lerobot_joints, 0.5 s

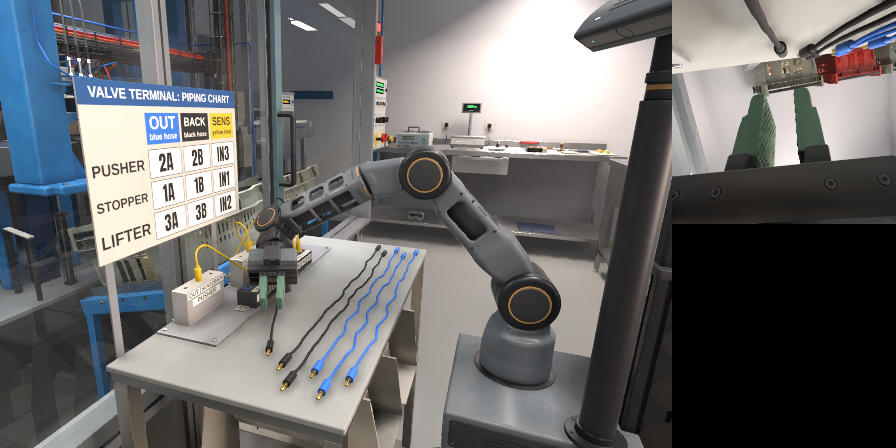R joints -9 35 84 55 88 57, 507 223 67, -36 77 -52, -91 -42 0, 19. Torso joints 298. Base. Camera 139 861 408, 34 -90 -26, -93 -36 1
{"j1.pos": -8.5, "j2.pos": 35.2, "j3.pos": 84.0, "j4.pos": 55.0, "j5.pos": 87.7, "j6.pos": 57.0, "grip.pos": 21, "t1.pos": 297.5, "forward.pos": 0.0, "left.pos": 0.0, "turn_left.pos": 0.0}

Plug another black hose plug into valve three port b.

{"j1.pos": -12.0, "j2.pos": 36.4, "j3.pos": 89.1, "j4.pos": 58.2, "j5.pos": 80.3, "j6.pos": 54.3, "grip.pos": 21, "t1.pos": 297.5, "forward.pos": 0.0, "left.pos": 0.0, "turn_left.pos": 0.0}
